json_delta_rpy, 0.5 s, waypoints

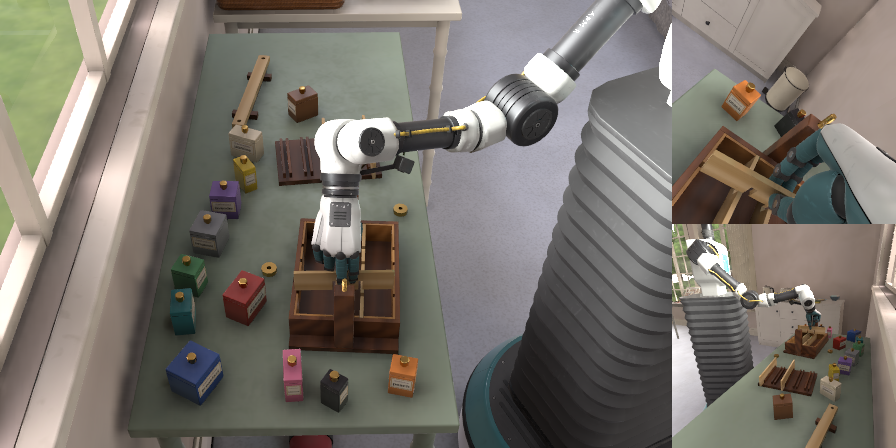R 590 -111 107, 2 4 -100, 46 89 4, 1, tips 14 37 124, 23 53 125, 6 54 125, -10 42 56, -22 42 51. Base. Camera 951 629 1030, -30 -65 -70, -91 42 0

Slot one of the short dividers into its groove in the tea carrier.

{"arm": {"position": {"x": -1.0, "y": 2.5, "z": -3.8}, "rotation": {"roll": 0.2, "pitch": 0.1, "yaw": -2.1}, "grip": 0.00, "thumb": {"thumb_x": 2.5, "thumb_y": 14.9, "thumb_z": -5.5}, "index": {"index_x": -1.6, "index_y": -8.4, "index_z": -3.2}, "middle": {"middle_x": -1.0, "middle_y": -5.2, "middle_z": -2.5}, "ring": {"ring_x": -0.5, "ring_y": -0.5, "ring_z": 0.5}, "little": {"little_x": 0.6, "little_y": -0.8, "little_z": 0.7}}, "base": {"forward": -0.1, "left": 0.1, "turn_left": 0.0}}
